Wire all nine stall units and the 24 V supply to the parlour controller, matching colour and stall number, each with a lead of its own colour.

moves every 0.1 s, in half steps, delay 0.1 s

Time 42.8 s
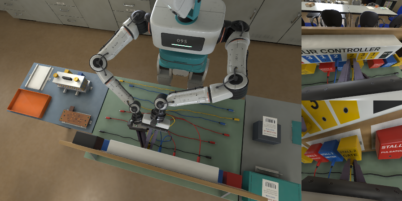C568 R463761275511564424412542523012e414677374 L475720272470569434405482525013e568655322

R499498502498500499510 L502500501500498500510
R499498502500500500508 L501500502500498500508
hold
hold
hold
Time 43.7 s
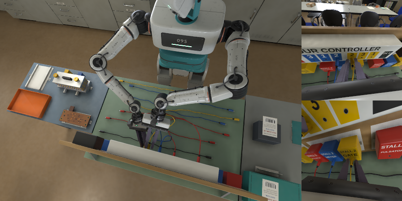C568 R463760276511564424412542523020e414676375 L475720273470569434405482525021e568654323

R506474539499506502500 L551466560501486498500
R505470547503512503500 L574466561501476496500
R504470553507520504500e496474501 L592472551503468497500e526462505
R499472554509528505507e504476493 L601480539503464497507e532466505
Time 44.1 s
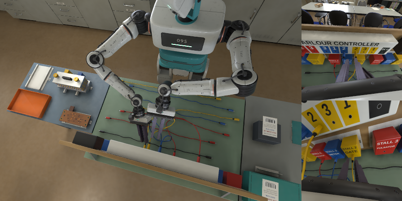C568 R464755284506565424413541528020e411673378 L486713285478569432403483515021e574648323

R494476557509532507500e510484488 L608486531504464495500e534476504
R488480557509532507500e513488485 L612490524504464495500e539482503
R482484555509532507500 L613494518504464495500
R476488554510534507500 L615498512504464495500
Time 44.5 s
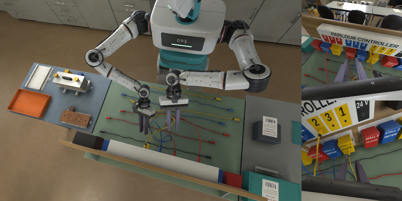C568 R463749297487569429420535549027e412669376 L509709292497571430402485489028e582642324

R472494554510534507500 L616500508504462495500
R468498553510532507500 L617502506504462495500
R464500552510532507500 L614506508504464495500e550492508
R463504550509534507500 L614512508504464495500e546478515
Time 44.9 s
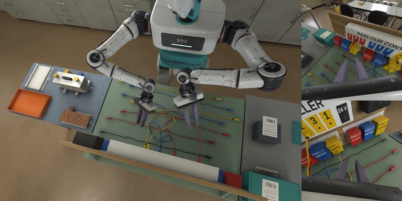C568 R457747309467573440433527570027e414669374 L535709295518573434408488462028e594641324

R460508545509532507500 L613518505504464495500e548488514
R459510542510532507500 L609528504504464495500e545506509
R457512542510532507500 L605540505504464495500
R457514542509532507500 L593556503502464494500
